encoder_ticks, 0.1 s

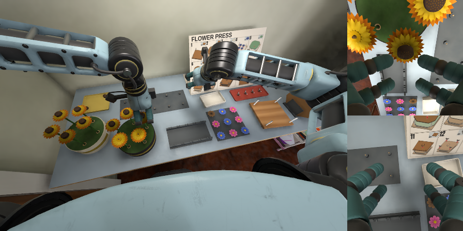R joints 80 56 -77 129 -123 87 -18, 487 -171 182, 55 -1 -84, -2 -100 0, 58, tips 19 -37 131, 19 37 131, -19 37 131, -19 -37 131. L joints 125 28 -115 120 -66 70 83, 359 59 177, 0 0 -100, 100 4 0, 27, tips 19 22 109, 19 -21 109, -19 -21 109, -19 22 109. Torso joints 666. Base. Camera 120 -10 550, 50 -7 -86, -14 -99 0
2954,2683,1177,3515,644,3040,1844,58,19,-37,131,19,37,131,-19,37,131,-19,-37,131,3468,2366,743,3413,1298,2846,2997,27,19,22,109,19,-21,109,-19,-21,109,-19,22,109,666,0,0,2048

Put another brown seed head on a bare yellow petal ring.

2954,2683,1177,3515,644,3040,1844,58,19,-37,132,19,37,132,-19,37,132,-19,-37,132,3470,2358,743,3404,1305,2846,3027,27,19,22,109,19,-22,109,-19,-22,109,-19,22,109,666,0,0,2048
